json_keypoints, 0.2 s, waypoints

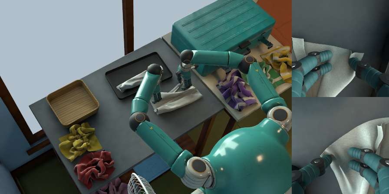R 601 -92 799, -3 1 -100, -100 2 3, 26, tips 0 -22 146, 12 21 146, -12 21 147. L 613 95 801, -2 1 -100, 100 -2 -2, 26, tips 0 22 146, 12 -21 147, -12 -21 147. Base. Camera -213 702 2466, 43 -29 -85, -53 -85 2
{"right": {"points": [604.8, -93.6, 918.9, 624.1, -92.7, 798.3, 578.3, -91.9, 799.7], "thumb": [0.0, -22.0, 145.7], "index": [11.5, 21.0, 146.4], "middle": [-11.5, 20.8, 146.6]}, "left": {"points": [615.8, 93.7, 920.9, 636.1, 94.1, 800.4, 590.0, 95.1, 801.4], "thumb": [0.0, 22.3, 145.9], "index": [11.5, -20.7, 146.5], "middle": [-11.5, -21.2, 146.8]}, "base": [0.0, 0.0, 0.000]}

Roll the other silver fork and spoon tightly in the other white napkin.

{"right": {"points": [604.4, -93.4, 915.6, 623.8, -92.4, 795.0, 577.7, -91.6, 796.4], "thumb": [0.0, -22.0, 145.8], "index": [11.5, 21.3, 146.5], "middle": [-11.5, 21.2, 146.7]}, "left": {"points": [615.8, 93.7, 918.2, 636.2, 94.1, 797.7, 590.0, 95.0, 798.8], "thumb": [0.0, 22.3, 146.0], "index": [11.5, -21.4, 146.8], "middle": [-11.5, -21.1, 146.9]}, "base": [-0.1, 0.0, 0.000]}
